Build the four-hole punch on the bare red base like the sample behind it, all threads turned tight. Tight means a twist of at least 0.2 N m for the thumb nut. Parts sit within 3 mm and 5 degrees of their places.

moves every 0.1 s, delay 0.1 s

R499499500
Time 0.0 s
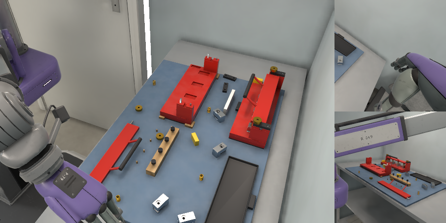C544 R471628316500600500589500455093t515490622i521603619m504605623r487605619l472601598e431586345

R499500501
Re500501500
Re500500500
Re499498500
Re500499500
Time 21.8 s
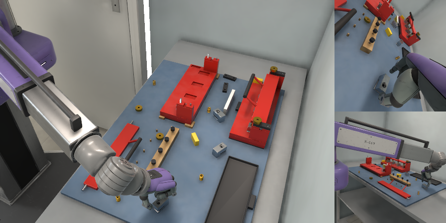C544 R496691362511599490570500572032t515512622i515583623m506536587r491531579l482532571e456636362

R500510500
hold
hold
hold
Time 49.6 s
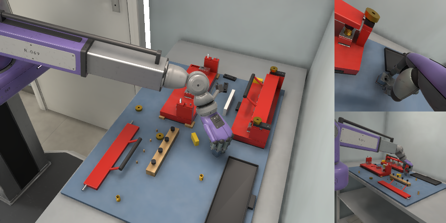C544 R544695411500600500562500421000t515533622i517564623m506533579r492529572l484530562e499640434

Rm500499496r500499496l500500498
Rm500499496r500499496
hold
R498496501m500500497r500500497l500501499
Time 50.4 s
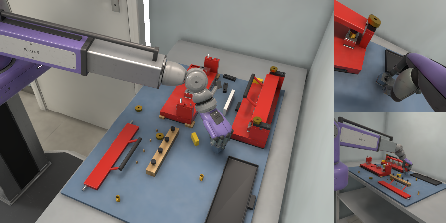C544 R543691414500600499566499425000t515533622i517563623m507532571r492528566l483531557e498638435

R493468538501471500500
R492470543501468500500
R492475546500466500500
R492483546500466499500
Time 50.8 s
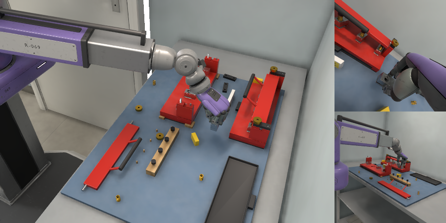C544 R541680430500600500590500457000t515533622i517563623m507532570r492529565l484531557e490628440

R492491545501466499500
R492496545501466500500
R492498545501466500500
R492498546501466500500
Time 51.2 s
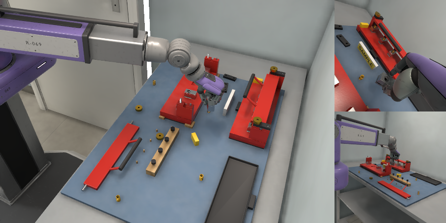C544 R538677448500600499600500503000t515533622i517563623m507532570r492529565l484531557e485625445

R492499545501466500500t505523490i502480494r499500498
R493499546501466500500
R493499546501466500500
R493500546501466500500
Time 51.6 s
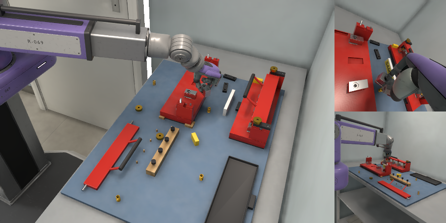C544 R535677467501600499587500548000t517532622i517563622m507532570r492528565l483531557e486625450

R492503546501465500500
R493509543501467501500
R494515538501471501500
R495518529501479501500
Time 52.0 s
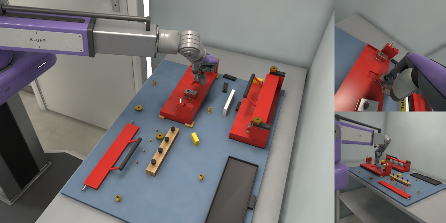C544 R532680485501600499556500583001t518532622i517563622m507532570r492528565l483531557e493626458

R496514517501487500500
R497508507501494500500
hold
R499500500t501524490
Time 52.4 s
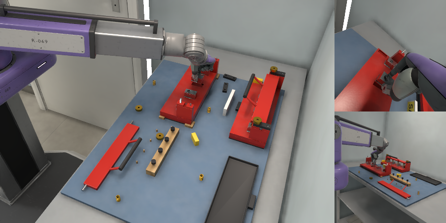C544 R531685491501600500542499591001t518532622i517563622m507532570r492528565l483531557e497631463

hold
hold
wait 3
R499499499
hold
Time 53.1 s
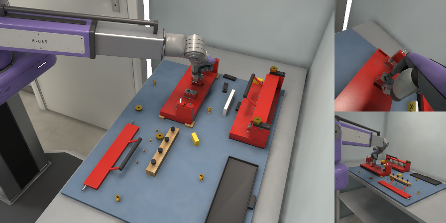C544 R531685491501600500542499591000t517532622i516563622m507532570r492528565l483531557e498632463

hold
hold
R499499500496499500500
R499500501491498500500
R500500502489498500500
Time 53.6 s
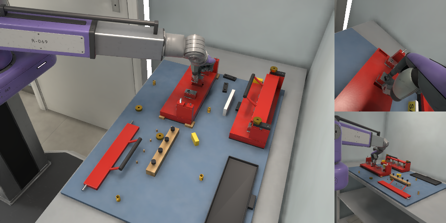C544 R531686491501600499542501591000t517532622i516563622m507532570r492528565l483531557e498632463

R500500502490498500500
R500501501493499500500
R499501500
R499501500
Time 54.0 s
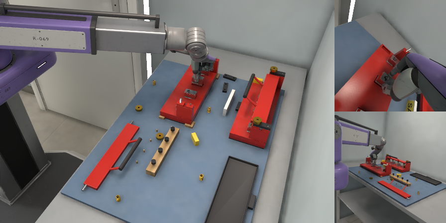C544 R532687491501599485539513591000t517532622i516563622m507532570r492528565l483531557e499630469

R498501500
R498501501
R498500503
R498500502502500500500
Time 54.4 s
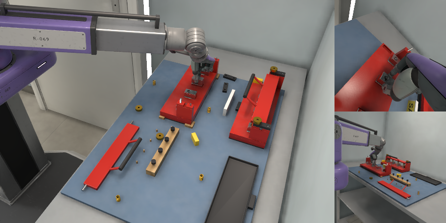C544 R532688491501599485539514591000t517532622i516563622m507532570r492528565l483531557e499631470

R498500499504500500500
R499501498505500500500
R499501498506500500500
R499501497507500500500
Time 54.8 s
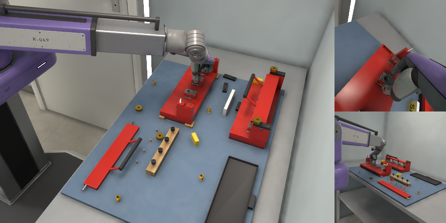C544 R531688492501599489539510591001t516532622i516563622m507532570r492528565l483531557e499632468

R499502495508500500500
R499501496506500500500
R499499498
hold
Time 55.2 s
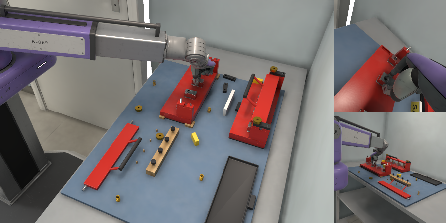C544 R532689491500600497539502592000t516532622i516563622m507532570r492528565l483531557e499635463

hold
R499499500500499500500t501513496i501490498r500500499l500501500
Rt500499500i500499500r500499500l501500500
Ri500501500r500500501l500499500
Rr500501500l500499500
Rt500500499i500501500r500501500
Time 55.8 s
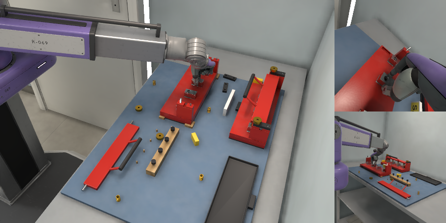C544 R532689491500600498538501592003t516530623i516564623m507532570r492528565l483531556e499635463

R499498499t500499500i500501500r500500499
R499493499t500495500i500504501m500500501r500499500l500501501
R499488499t499492500i499508500m500500503r499501504l501499504
R499484499i499508500m500502511r499501506l500501507
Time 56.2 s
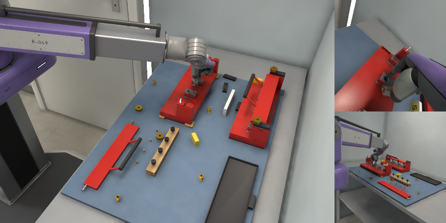C544 R532689491500600498538501592006t516528622i516566623m507532570r492528565l483530556e499634463

R499485500500501500500i499505500m500501507l500500508
R499490500m499503510r500501503l499502509
Rm499502507r500501503
R499498499m499502507r500501503
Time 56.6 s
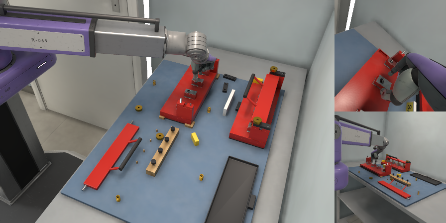C544 R532684491500600498539502592017t515522622i515574623m507534579r491530572l482530564e499630463

Rm500501503r500501503
Rm500501502r500501503l501501502
R499497499t500504500i500494500l501501503
R499495498t500505500i500493500
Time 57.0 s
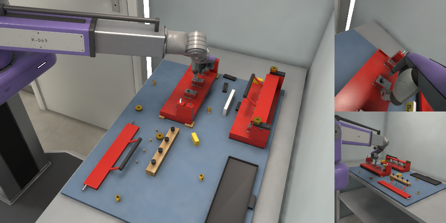C544 R532683491500600498539501592018t515521622i515574623m506536586r492531577l482532569e499630463

R500493493500502499500t500505500i500493500
R502491484500504498500t500505500
R505493472499507496500t500508498i501490499m500500499r500499499l500500499
R508497460498510495500t500501500i500499500m500500501r500499500l500501500
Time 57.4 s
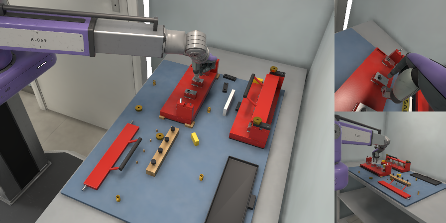C544 R532681486502600498543501590008t515528622i515566623m506536586r492532578l482532570e498628461

R509504454497512495500t500499500i500502500m500500501
R509510454497513494500t500498501l500500501
R508515459497511495500
R506517466497509496500r500500499
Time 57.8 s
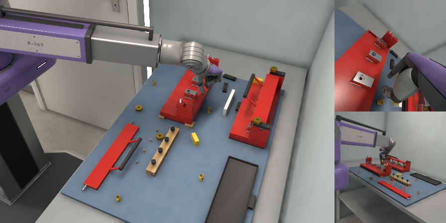C544 R536683471508600495555500583007t515529622i515565623m506536587r492531578l482533570e495629449

R504516476498506497500
R502511485498504498500
R501506494499502499500
hold
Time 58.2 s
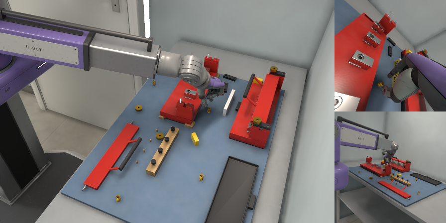C544 R539689460511599491563500577007t515529622i515566623m506536587r492531578l481532571e494635443

hold
hold
R499502499
R499506499
R500512499
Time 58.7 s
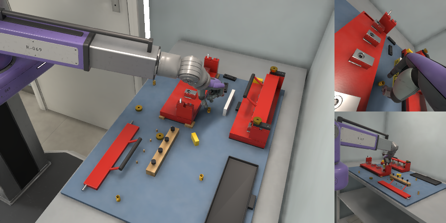C544 R539690459511599491564500577007t515529622i515566623m506536587r492531578l481532571e494636443

R500515499
R500513499
R499509499
R499504499
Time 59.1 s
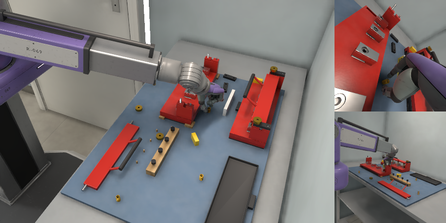C544 R539696459511599491564500577007t515529622i515566623m506536587r492531578l481532571e494641442

hold
hold
Rt500503500i500498500
R499498500500499499500t500506500i501495499
hold
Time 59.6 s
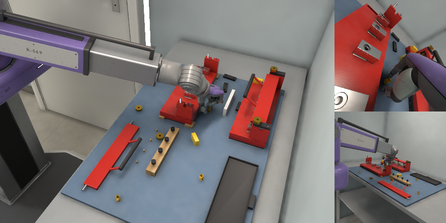C544 R540697459511599491564500577005t515530622i516565623m506536587r492531578l481532571e494642442

R499499500500500500500t500505500i500498500
Rt500504500i499503501
Rt500504500i499503501
Rt500505500i500499500
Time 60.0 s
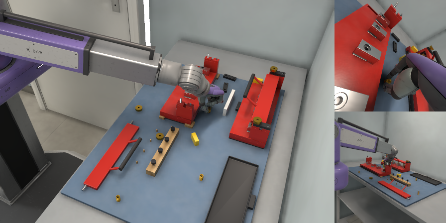C544 R540697459511599491563500577000t515536622i516563622m506536587r492531578l481532571e494642442

Rt500505499i501496499
Rt500505499i501495499
Rt499505500
Ri499504501
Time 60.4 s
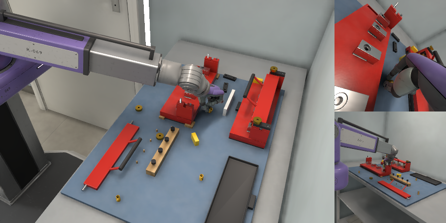C544 R540697459511599491563500577000t516540622i516560622m506537587r492531578l481532571e494642442

R499499499500499500500
Ri499503501
Ri500497500
Ri501496499
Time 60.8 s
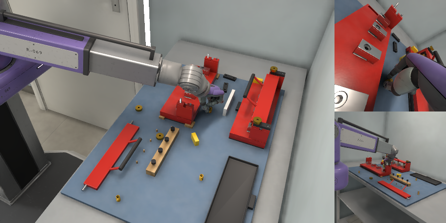C544 R540697459511599491563500578000t515540624i516563622m506537588r492531578l481532571e495642442

R499496501500501500500i501495499
R499492502500502500500
R498486509500507499500i499504501
R498479519500514499500
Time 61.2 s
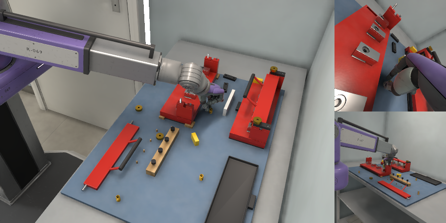C544 R540696460511599490564500576000t515540624i517558621m506537588r492531578l481532571e494641443

R497472531500521500500i500502500
R497468539500528500500i501496499
R497471544500531500500i500499500
R498476547500533500500i499504501
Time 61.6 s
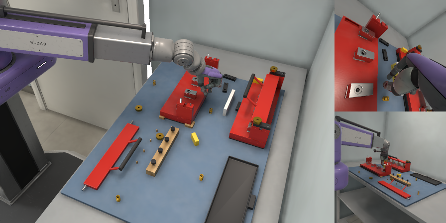C544 R539686470508599488582500557000t515540624i516561622m506537588r492531578l481532571e489632457

R498483546500533500500i499504501
R498490546500533499500i500499500
R497496545500533499500i501496499
R497499545500533500500i501495499
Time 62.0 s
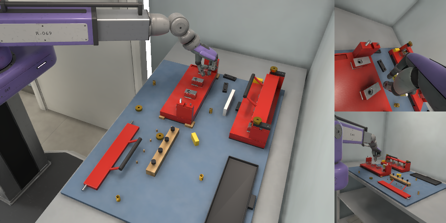C544 R538679490502599485599500514000t515540624i516563622m506537588r492531578l481532571e485626484

R498500542500531500500
R499502536500527499500i499504501
R499504526500520499500
R499505514501512500500i499503500
